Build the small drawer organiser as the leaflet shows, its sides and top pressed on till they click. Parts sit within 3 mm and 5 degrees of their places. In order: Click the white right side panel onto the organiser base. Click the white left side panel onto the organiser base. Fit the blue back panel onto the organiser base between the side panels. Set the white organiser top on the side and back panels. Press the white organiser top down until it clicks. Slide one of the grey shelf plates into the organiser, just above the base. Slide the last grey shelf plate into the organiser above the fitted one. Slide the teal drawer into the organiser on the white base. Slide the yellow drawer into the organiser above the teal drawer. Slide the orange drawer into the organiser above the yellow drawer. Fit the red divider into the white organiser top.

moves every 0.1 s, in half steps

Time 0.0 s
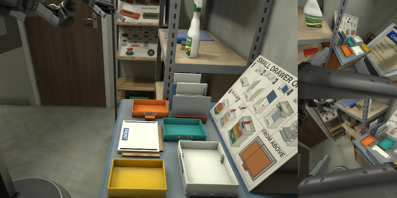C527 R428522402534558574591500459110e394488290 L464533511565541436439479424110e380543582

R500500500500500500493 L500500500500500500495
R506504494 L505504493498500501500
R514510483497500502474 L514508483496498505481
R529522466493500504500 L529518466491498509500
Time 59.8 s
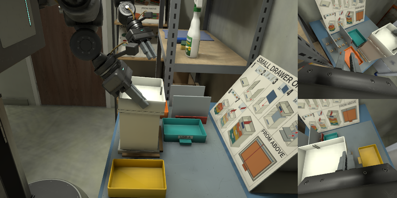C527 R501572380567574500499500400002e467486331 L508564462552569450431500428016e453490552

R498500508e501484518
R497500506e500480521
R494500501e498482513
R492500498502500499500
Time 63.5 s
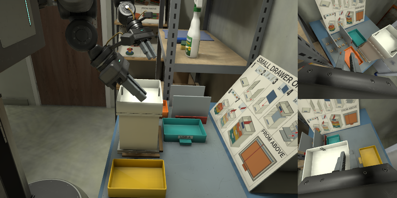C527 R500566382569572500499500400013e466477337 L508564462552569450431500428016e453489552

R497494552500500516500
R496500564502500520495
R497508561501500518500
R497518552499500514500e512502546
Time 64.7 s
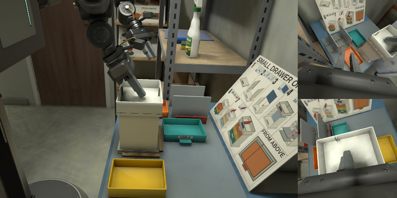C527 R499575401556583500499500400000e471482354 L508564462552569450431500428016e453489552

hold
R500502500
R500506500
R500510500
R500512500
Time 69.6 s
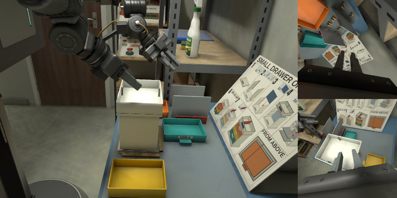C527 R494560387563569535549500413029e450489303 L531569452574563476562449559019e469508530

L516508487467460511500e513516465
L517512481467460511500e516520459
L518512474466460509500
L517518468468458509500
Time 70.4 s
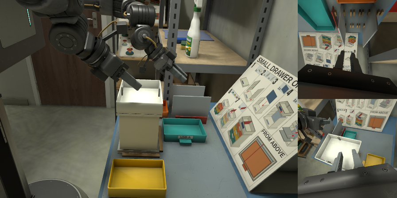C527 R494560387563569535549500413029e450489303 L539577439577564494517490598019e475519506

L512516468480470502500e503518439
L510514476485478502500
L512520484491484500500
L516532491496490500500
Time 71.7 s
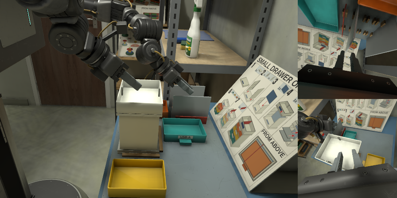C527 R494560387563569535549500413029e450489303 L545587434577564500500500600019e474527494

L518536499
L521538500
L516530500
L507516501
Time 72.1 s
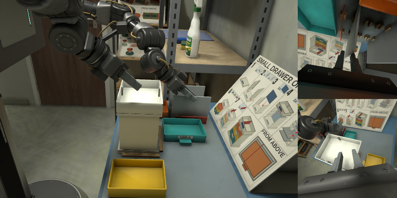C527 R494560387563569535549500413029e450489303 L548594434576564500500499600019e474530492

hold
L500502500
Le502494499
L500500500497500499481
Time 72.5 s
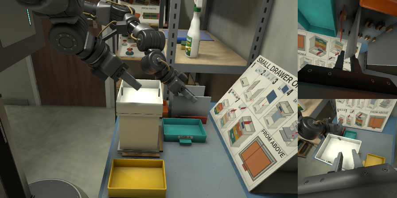C527 R494560387563569535549500413029e450489303 L549595434577564500500499600019e474530492

hold
L498500501500500500500
hold
hold
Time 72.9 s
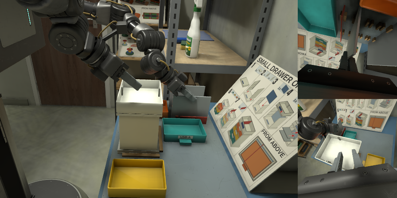C527 R494560387563569535549500413029e450489303 L549595434577564500501500600003e474530492

hold
L500486500
L500468500
L500446500
L498434501e506460503
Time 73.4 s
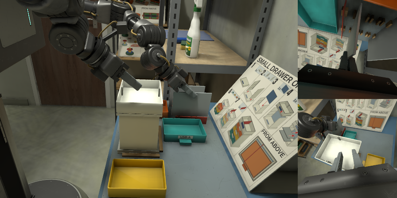C527 R494560387563569535549500413029e450489303 L549589434577564499501500600003e474528493

L494434501502502499500
L488446502503506498500
L475466505504512495500
L464482509505518493500
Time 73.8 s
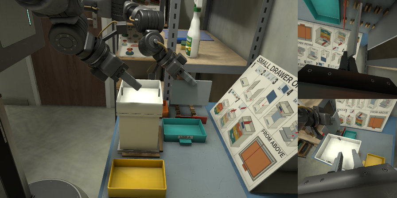C527 R494560386563569535549500413029e450489303 L546578434578563497505498600003e475521497

L447492511508526489500
L432494513511534487500e492490573
L415496515515540485500e490484581
L406494516515544482500e484480587
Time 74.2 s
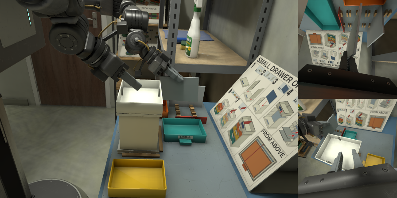C527 R494560387563569535549500413029e450489303 L535576436581557486524491597003e474519511

L400496517517548481500e478478592
L399496515517548481500e473484592
L400498514515546482500e468498591
L405500514514544481500e462520592
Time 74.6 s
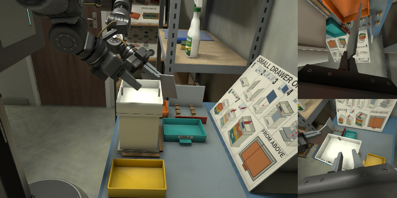C527 R494560387563569535549500413029e450489303 L512576440579549463554473580003e469516529

L410502511512542480500
L416502510511536478500
L422504509510534476500
L422508509509534475500
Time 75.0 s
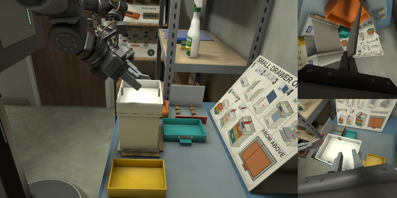C527 R494560387563569535549500413029e450489303 L493577442573542446568459560003e459532545

L417514507508534473500
L407520506508534468500e408618544
L398526506509536463500e403604540
L400530501509534458500e409588530
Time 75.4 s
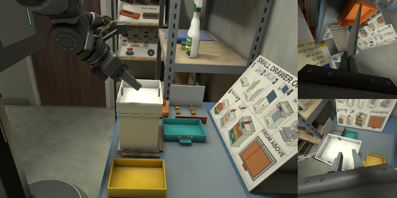C527 R494560387563569535549500413029e450489303 L474580443565532431570441539003e441554556

L403534490509532458500
L414534472512528459500
L426534457515524457500
L441534439520520457500
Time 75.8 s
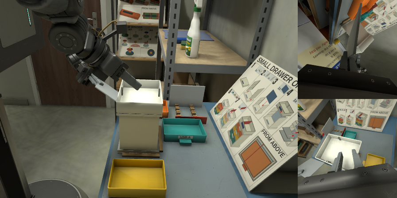C527 R494560387563569535549500413029e450489303 L456587439557520420555419519003e428569556

L456532424524514457500e486578425
L472530408528508459500e492584399
L484528397530502458500e486588380
L492524395528498459500e480580374
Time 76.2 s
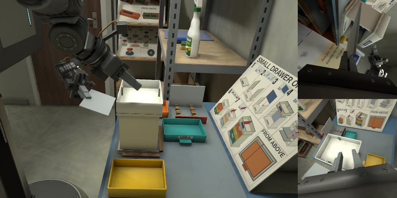C527 R494560387563569535549500413029e450489303 L449593421557517420529404500003e425586537

L496522397527498462500e479566375
L499518411524496469500e479548393
L500514429519498473500
L505510451514498481500
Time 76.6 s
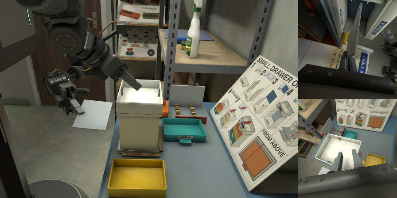C527 R494560387563569535549500413029e450489303 L448597402562516424505401484003e421597514

L514506472509498488500
L522502486
L528500496
L522500499
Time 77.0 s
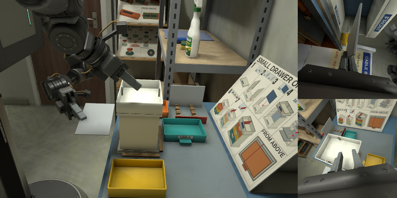C527 R494560387563569535549500413029e450489303 L453598398564516425500402480003e423597510

hold
hold
hold
L501500502
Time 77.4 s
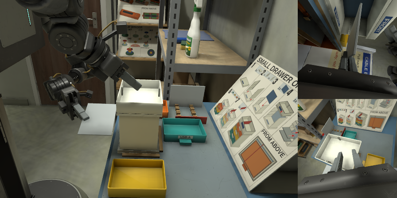C527 R494560387563569535549500413029e450489303 L454598397564516425500402480003e424596510

L505500502
L510500501501502497500
L510500501
L510500501500502500500
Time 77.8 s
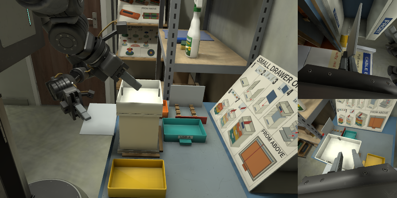C527 R494560387563569535549500413029e450489303 L455598398563515424499402480003e425595511

L510498501
L512498500
L509500500500502500500
L509500500
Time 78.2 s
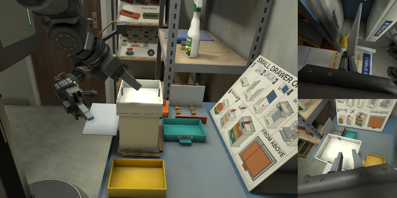C527 R494560387563569535549500413029e450489303 L458598398563515424499402480003e428594512

L510500501
L510498501
L510500501e516492500
L511500499e516492500
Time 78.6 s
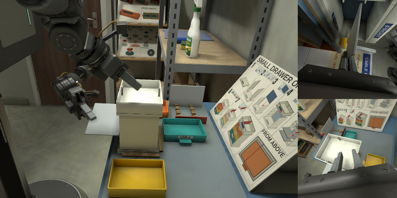C527 R494560387563569535549500413029e450489303 L460598398563515424499402480003e430592512

L511500499
L509498500
hold
hold
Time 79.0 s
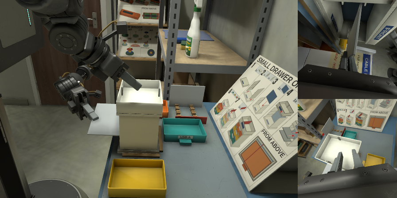C527 R494560387563569535549500413029e450489303 L461598398562515423499402480003e432591512

L513500502
L528502501496500500500
L541506500491500500500
L550508500488500500500
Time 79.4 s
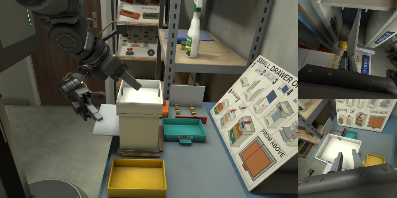C527 R494560387563569535549500413029e450489303 L466599398563513423500402483003e434590513

L556508501486502499500
L556506501484502500500
L553508500484500500500e516488496
L552508499486500499500
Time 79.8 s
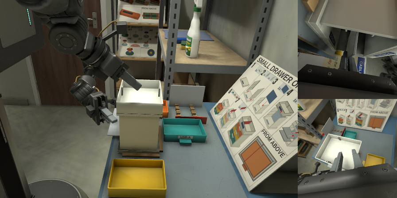C527 R494560387563569535549500413029e450489303 L478601398562504422499400494003e437587514

L541506500488500500500
L530504501
L519504501
L514506501
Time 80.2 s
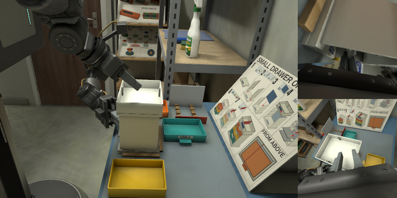C527 R494560387563569535549500413029e450489303 L485602398562500422499400499003e439586512

L507504501
hold
hold
hold
L498500501498498501511
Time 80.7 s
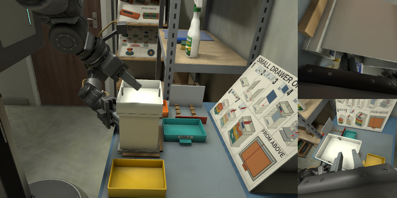C527 R494560387563569535549500413029e450489303 L486602398562500422499400499003e439586512

hold
L500500500500500500500
hold
hold
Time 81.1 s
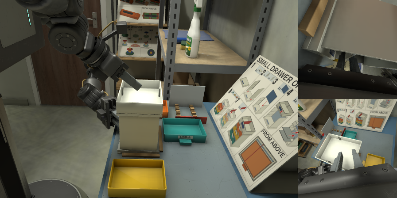C527 R494560387563569535549500413029e450489303 L486602398562500422500400500014e439586512

hold
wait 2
R503500505503504501500 L491500512
R506500510508508502500 L480500525
R509500520515514506500 L463500545
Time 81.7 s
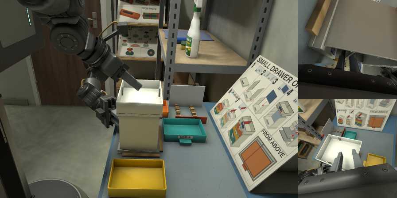C527 R494560387563569535547502412029e451489304 L484602400562500422500400499014e438586514

R514498529518520508500 L454498557
R521496538524528510500 L458498556501502497500e483494555
R525496545528534510497 L468494545504504495500
R529498548534538511500 L483490535510508490500
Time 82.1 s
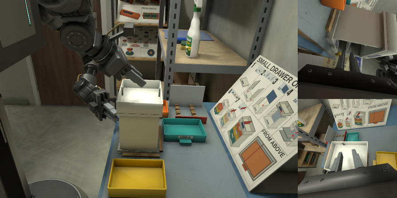C527 R498560394565568535532517407029e457488313 L476602410562500421499400499014e434585525

R529500548535538513500 L489486529516512487504
R529498548535540513500 L491478530523516483500
R526498547533540514500e531480572 L490472535529520477500
R525498550535538513500e526482572 L489470543533524473500
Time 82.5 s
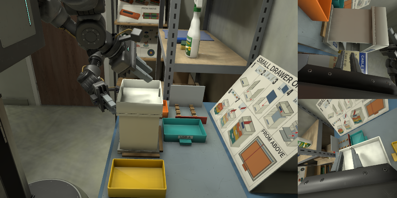C527 R504560405569565532499544410026e464485327 L474598417553506415485403483018e439576536

R527498549534538511500e524488569 L490468549535526472504
R526500547533540514497 L491466550536528471500
R525500545534540516500 L491464550538528470503
R525500545533538514500 L491466550538526470500
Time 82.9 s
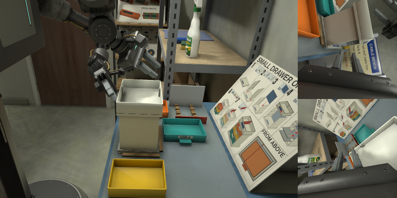C527 R510560415571565528471563428023e469483341 L472591428539519410461415465025e445557550

R525500545535538513500 L495464553538526470500
R525502545535540513500 L498464554537524468500e511396544
R524504544536540515500 L499464556537524468504e505392543
R524504544535538513500 L499464556537524468500
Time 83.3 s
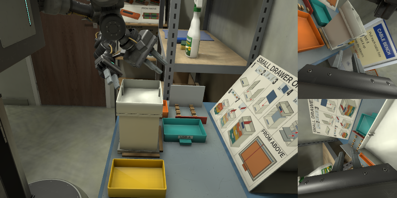C527 R516560424572565524448573457023e472486353 L471584439530534411437438454029e447536559

R523506542535538513497 L499464556537524468500
R522508540534538511500 L499466556538524470500
R523508538535538510500 L501464556540522469500
R523510538536538507500e506522544 L503464555540522469500
